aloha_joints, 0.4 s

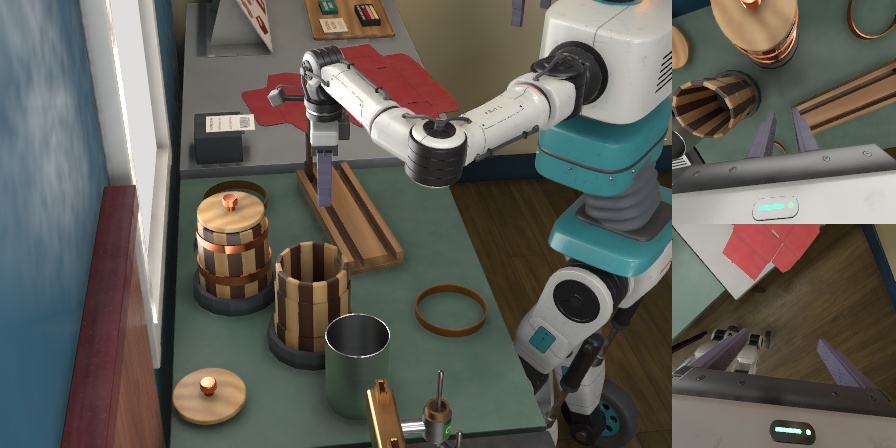R joints -17 131 24 114 -53 77 -146, 381 -318 321, 0 0 -100, 0 -100 0, 128. L joints 88 86 -83 107 91 -95 60, 376 462 209, 0 1 -100, 63 -77 -1, 30. Torso joints 378. Base. Camera -516 1555 1130, 51 -64 -57, -78 -62 0
[1.537, 1.505, -1.454, 1.872, 1.587, -1.656, 1.052, 0.23, -0.298, 2.280, 0.420, 1.989, -0.933, 1.341, -2.540, 1.00, 0.378, 0.000, 0.000, 0.000]

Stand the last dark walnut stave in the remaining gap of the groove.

[1.592, 1.180, -1.523, 1.719, 1.592, -1.633, 1.788, 0.23, -0.303, 2.275, 0.423, 1.991, -0.939, 1.340, -2.537, 1.00, 0.380, 0.000, 0.000, 0.000]
